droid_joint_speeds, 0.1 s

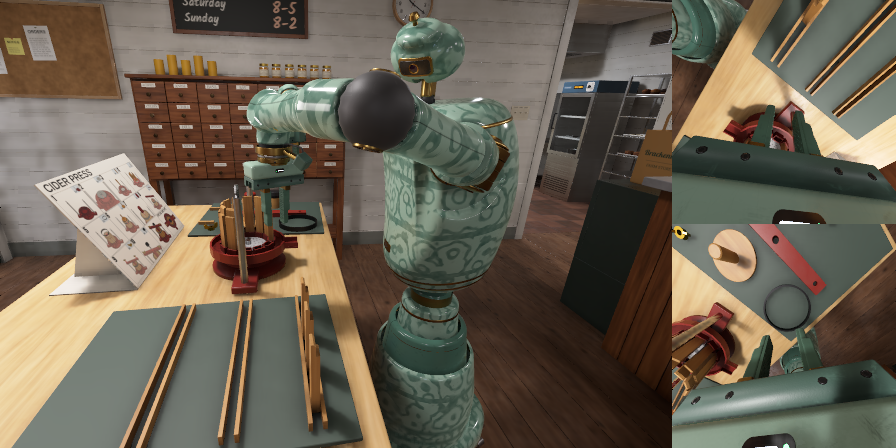R joints 137 64 -116 117 -107 110 -130, 420 -308 230, 0 1 -100, -59 -81 -1, 34. L joints 122 40 -104 110 -106 102 -26, 455 168 203, 1 0 -100, 88 48 1, 26. Torso joints 297. Base. Camera 417 831 442, -13 -93 -36, -99 13 2

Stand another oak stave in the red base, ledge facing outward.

[0.00, -0.01, 0.01, 0.01, 0.00, 0.00, 0.02, 0.69, 0.25, 0.98, -0.29, 0.59, -0.17, 0.01, -1.25, 0.77, 0.000, 0.000, 0.000, 0.00]
